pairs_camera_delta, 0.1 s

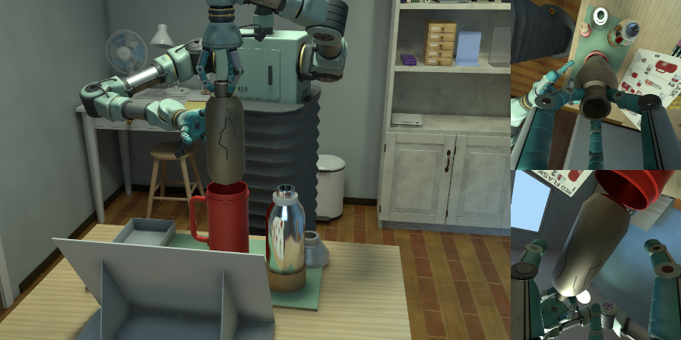R -102 -93 1420, 62 28 -73, 79 -23 57, 142, tips 0 -84 146, 72 42 146, -73 42 146. L -75 -200 1305, 1 93 37, 64 28 -71, 38, tips 0 26 145, 24 -13 146, -24 -14 146. Base. Camera 778, -1 -93 -36

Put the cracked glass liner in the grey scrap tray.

R: position x=+28 y=+11 z=-34 rotation rx=+0.0 ry=-0.1 rz=-0.1 thumb thumb_x=+0 thumb_y=-1 thumb_z=+0 index index_x=+0 index_y=+0 index_z=+0 middle middle_x=+0 middle_y=+0 middle_z=+0 | L: position x=+1 y=-5 z=-3 rotation rx=-0.1 ry=+0.0 rz=+0.0 grip=-15 thumb thumb_x=+0 thumb_y=-23 thumb_z=-12 index index_x=-32 index_y=+16 index_z=-20 middle middle_x=+33 middle_y=+18 middle_z=-20 | base forward=+0 left=+0 turn_left=+0.0
